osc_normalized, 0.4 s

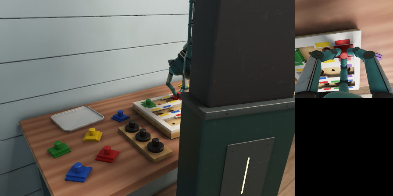R 373 -72 55, 1 0 -100, -37 -93 0, 16, tips 0 -16 151, 14 8 151, -14 8 151. Base. Camera -502 312 411, 90 -24 -37, -26 -97 0

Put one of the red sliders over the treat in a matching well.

[0.018, -0.014, 0.133, 0.000, 0.001, -0.027, 0.72, 0.000, -0.071, 0.029, 0.087, 0.044, 0.037, -0.087, 0.041, 0.037, 0.000, 0.000, 0.000]
